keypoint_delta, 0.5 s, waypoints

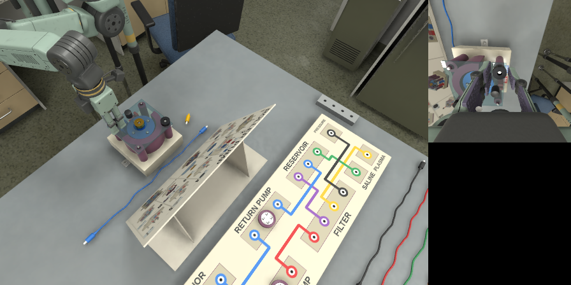R -268 642 407, 0 100 0, -78 0 62, 35. Base. Camera 783, 2 88 47, 100 -3 0

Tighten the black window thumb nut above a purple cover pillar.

R500500500508501556493501444 B500500500
